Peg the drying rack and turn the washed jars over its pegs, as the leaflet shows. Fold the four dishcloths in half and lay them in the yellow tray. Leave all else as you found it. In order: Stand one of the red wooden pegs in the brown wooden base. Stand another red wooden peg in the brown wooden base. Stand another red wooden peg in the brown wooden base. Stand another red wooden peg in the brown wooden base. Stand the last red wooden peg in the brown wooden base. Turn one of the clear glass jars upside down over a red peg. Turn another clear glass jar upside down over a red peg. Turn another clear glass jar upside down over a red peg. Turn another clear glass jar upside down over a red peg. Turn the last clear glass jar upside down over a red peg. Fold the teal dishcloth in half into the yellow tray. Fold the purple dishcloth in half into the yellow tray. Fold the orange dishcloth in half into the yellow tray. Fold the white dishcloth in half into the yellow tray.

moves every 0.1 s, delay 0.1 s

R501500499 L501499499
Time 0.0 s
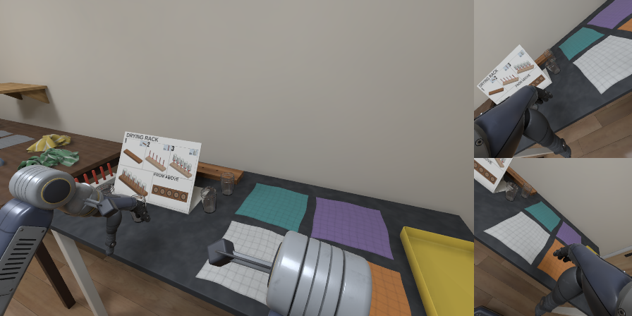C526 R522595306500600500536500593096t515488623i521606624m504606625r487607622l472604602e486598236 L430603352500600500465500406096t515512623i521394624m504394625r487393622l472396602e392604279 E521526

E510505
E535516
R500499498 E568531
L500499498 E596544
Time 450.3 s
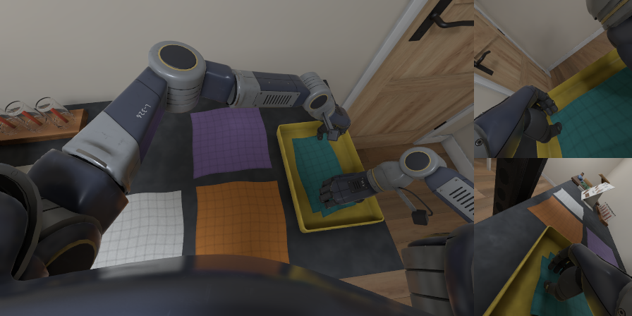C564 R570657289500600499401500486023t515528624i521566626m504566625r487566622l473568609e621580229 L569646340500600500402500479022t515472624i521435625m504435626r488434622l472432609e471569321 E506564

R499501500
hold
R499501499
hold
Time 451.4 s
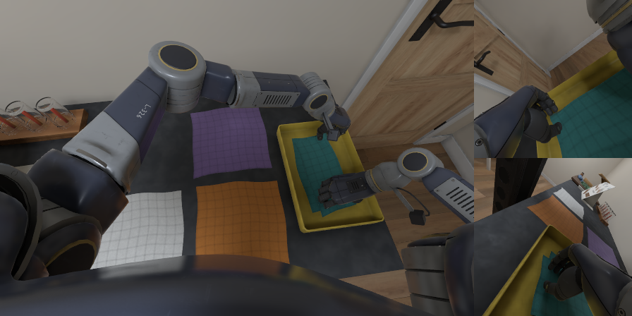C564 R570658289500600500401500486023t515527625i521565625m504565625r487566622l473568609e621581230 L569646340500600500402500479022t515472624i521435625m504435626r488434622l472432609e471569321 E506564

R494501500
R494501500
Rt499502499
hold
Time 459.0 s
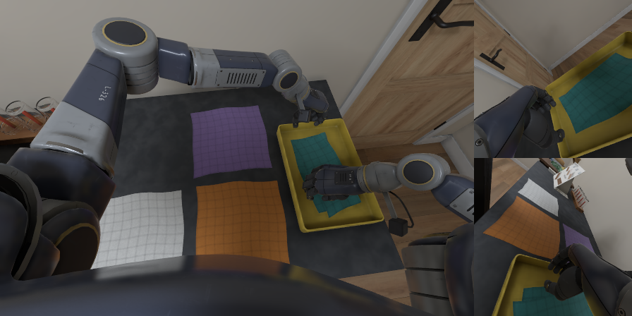C564 R551641290498600500402498519025t515527624i521567625m504567625r487567622l472569609e625569228 L549636347500600501402500480051t515486624i521420625m504420626r487420622l473419610e453563326 E506564

R463498521500493500500m500511500r500511500l500512500 L460501514500501500500l500498500e468506499
R463498521500493500500i500505500e493509557 L460501513e468507498
R463498521501493500500e488508556 L460501513500501500500e469508495
R463498521501493500500e483508552 L460501514500502500500e470508494
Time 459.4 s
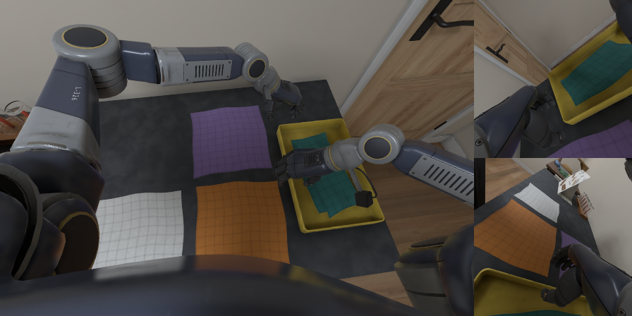C564 R535640300499600499400499507053t515513624i521581626m504581625r487581622l472584609e624573253 L532637353500600500402500482054t515488624i521419625m504419626r487418621l473416609e437564325 E506564

R464498521501493500500e479508550 L460501514e473508492
R464498522501493500500e476507547 L460502515500501500500e474508491
R464498522500493500500e473506544 L460502515500501500500e476509491
R464501520500492500500e470507541 L461504514500501500500e479510490
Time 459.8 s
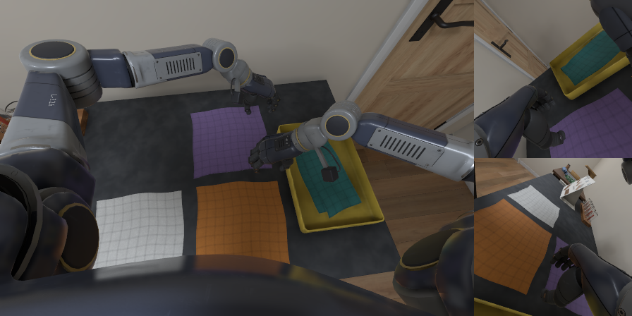C564 R520639310499600499400499496054t515512624i521581626m504581625r487581622l472584609e615576276 L514638360501600500401501484054t515488624i521419625m504419626r487418621l473416609e424568321 E506564

R464506519501492500500e468508537 L462509513500502500500e482512490
R466513517501494501500e468510530 L464515512e486515490
R468519515 L467521511e491517491
R473524511 L472525509e495517492
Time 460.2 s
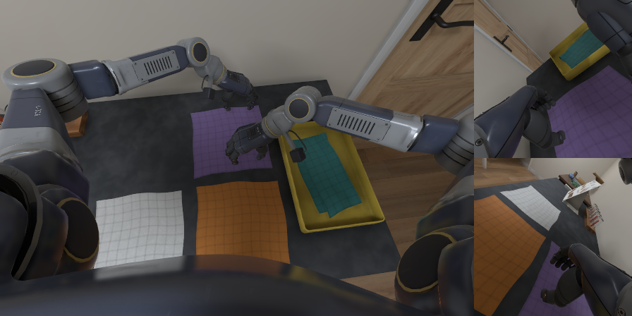C564 R504643318499600499401499486054t515512624i521581626m504581625r487581622l472584609e601579292 L498643366501600500401501486054t515488624i521419625m504419626r487418621l473416609e415573316 E506564

R479526507501500500500 L477526506
R484523504 L483523504
R489518503 L489518502
R494510501 L494510501
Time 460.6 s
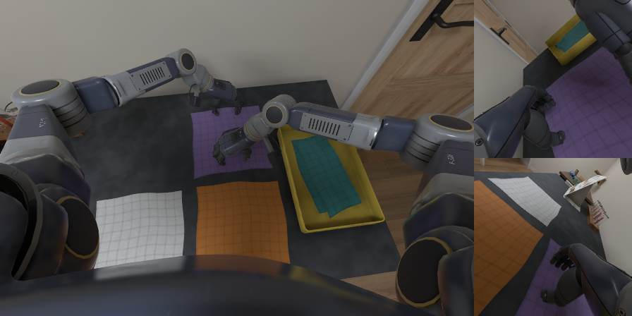C564 R495654321499600499401499486054t515512624i521581626m504581625r487581622l472584609e591586298 L489654369501600500401501486054t515488624i521419625m504419626r487418621l473416609e414580312 E506564

R498503499 L498503500
hold
hold
hold
